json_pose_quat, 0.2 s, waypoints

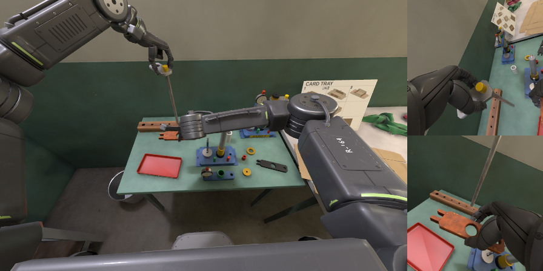R 506 76 251, 6 35 -93, 99 -10 2, 34, tips 10 14 104, 21 60 106, 6 61 105, -8 36 47, -18 35 43. L 624 113 470, -1 0 -100, -70 72 0, 35, tips 13 -14 105, 21 -61 105, 5 -61 105, -8 -36 47, -18 -35 43. Base. Head -3 50. Camera 133 -3 688, 64 -3 -77, -5 -100 0
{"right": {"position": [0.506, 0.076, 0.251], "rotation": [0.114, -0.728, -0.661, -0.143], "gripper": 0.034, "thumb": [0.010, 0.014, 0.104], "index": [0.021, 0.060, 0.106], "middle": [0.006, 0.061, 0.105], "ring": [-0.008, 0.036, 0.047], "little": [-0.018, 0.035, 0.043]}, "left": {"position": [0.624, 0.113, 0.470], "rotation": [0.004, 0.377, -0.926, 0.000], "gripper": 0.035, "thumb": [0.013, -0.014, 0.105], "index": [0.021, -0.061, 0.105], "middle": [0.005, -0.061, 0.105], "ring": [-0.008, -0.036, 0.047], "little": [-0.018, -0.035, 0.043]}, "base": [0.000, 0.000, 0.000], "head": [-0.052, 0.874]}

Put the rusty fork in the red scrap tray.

{"right": {"position": [0.501, 0.123, 0.204], "rotation": [0.112, -0.736, -0.651, -0.150], "gripper": 0.019, "thumb": [0.018, 0.056, 0.086], "index": [0.017, 0.037, 0.098], "middle": [0.004, 0.039, 0.095], "ring": [-0.008, 0.037, 0.047]}, "left": {"position": [0.624, 0.113, 0.472], "gripper": 0.020, "thumb": [0.016, -0.052, 0.090], "index": [0.018, -0.042, 0.099], "middle": [0.004, -0.043, 0.098]}, "head": [-0.051, 0.874]}
